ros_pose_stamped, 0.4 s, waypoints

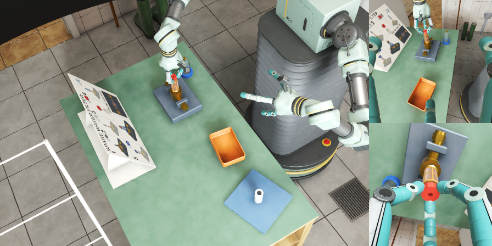R 614 -119 185, 0 -1 -100, 97 -24 1, 21, tips 0 -19 146, 16 9 146, -16 8 146. L 456 253 378, 29 -88 -39, -83 -43 36, 142, tips 0 82 147, 71 -41 147, -71 -41 147. Camera 1020 938 1603, -20 -50 -84, -87 49 -9
right_pose: {position: {x: 0.6144, y: -0.1195, z: 0.1853}, orientation: {x: 0.786, y: 0.618, z: 0.000, w: 0.004}}
right_gripper: {position: 0.0213}
right_thumb: {thumb_x: 0.0000, thumb_y: -0.0188, thumb_z: 0.1464}
right_index: {index_x: 0.0164, index_y: 0.0093, index_z: 0.1459}
right_middle: {middle_x: -0.0162, middle_y: 0.0082, middle_z: 0.1464}
left_pose: {position: {x: 0.4563, y: 0.2526, z: 0.3777}, orientation: {x: 0.758, y: -0.346, z: 0.374, w: 0.408}}
left_gripper: {position: 0.1421}
left_thumb: {thumb_x: 0.0000, thumb_y: 0.0820, thumb_z: 0.1466}
left_index: {index_x: 0.0711, index_y: -0.0410, index_z: 0.1465}
left_middle: {middle_x: -0.0711, middle_y: -0.0410, middle_z: 0.1465}

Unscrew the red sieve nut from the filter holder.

right_pose: {position: {x: 0.6156, y: -0.1196, z: 0.1859}, orientation: {x: 0.774, y: 0.633, z: 0.001, w: 0.004}}
right_gripper: {position: 0.0248}
right_thumb: {thumb_x: 0.0000, thumb_y: -0.0216, thumb_z: 0.1466}
right_index: {index_x: 0.0193, index_y: 0.0100, index_z: 0.1461}
right_middle: {middle_x: -0.0181, middle_y: 0.0094, middle_z: 0.1463}
left_pose: {position: {x: 0.4566, y: 0.2525, z: 0.3776}, orientation: {x: 0.758, y: -0.346, z: 0.374, w: 0.407}}
